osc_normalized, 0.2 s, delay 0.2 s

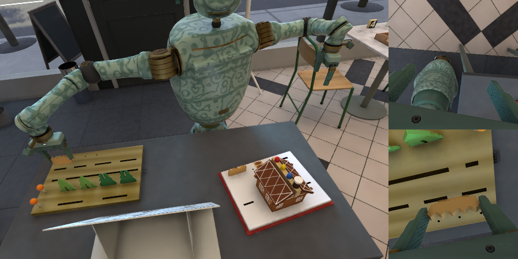R 75 -746 88, -1 -1 -100, -33 -94 1, 76. L 297 433 200, 0 0 -100, 88 -48 0, 110. Base. Camera 869 -467 763, -67 28 -69, 45 89 -7

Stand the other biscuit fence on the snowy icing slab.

[0.173, 0.241, 0.031, -0.002, -0.003, 0.021, -0.34, 0.000, 0.000, 0.000, 0.000, 0.000, 0.000, -1.00, 0.000, 0.000, 0.000]
